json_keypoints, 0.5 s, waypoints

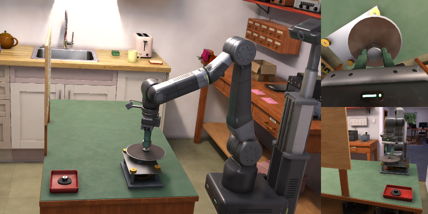R 485 6 129, 0 0 -100, -29 -96 0, 36. Base. Camera 733 1509 798, -18 -93 -32, -98 15 10
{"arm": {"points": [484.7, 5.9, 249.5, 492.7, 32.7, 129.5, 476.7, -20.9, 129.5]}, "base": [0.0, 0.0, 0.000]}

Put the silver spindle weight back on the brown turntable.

{"arm": {"points": [484.7, 5.6, 237.4, 490.6, 25.8, 117.4, 478.7, -14.4, 117.4]}, "base": [-0.2, 0.0, 0.000]}
